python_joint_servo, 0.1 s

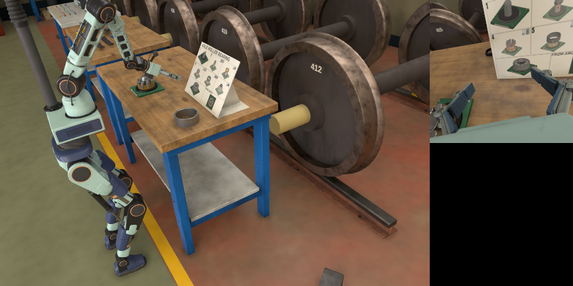R joints 28 32 49 139 25 -42 143, 557 139 988, 80 18 -57, 22 -98 0, 138. Torso joints 373. Base. Camera -61 -1634 1730, 35 76 -55, 87 -48 -9
arm.servo_j([0.484, 0.557, 0.856, 2.419, 0.436, -0.737, 2.499])
arm.gripper.move(0.138)
torso.move(0.373)
base.move(0.000, 0.000, 0.000)

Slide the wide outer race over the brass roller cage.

arm.servo_j([0.679, 0.601, 0.857, 2.397, 0.205, -0.627, 2.517])
